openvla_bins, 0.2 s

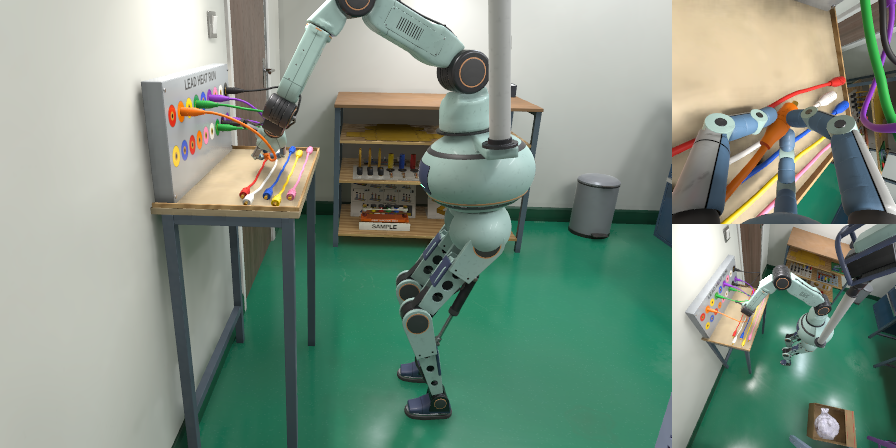R -219 -220 1605, -27 34 90, 72 -55 42, 15, tips 0 -17 145, 10 6 143, -13 12 145. Base. Camera 1245, 1 -93 -36

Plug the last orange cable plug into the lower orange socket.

152 134 114 128 128 128 0 128 131 126 125 126 125 131 126 125 128 128 128
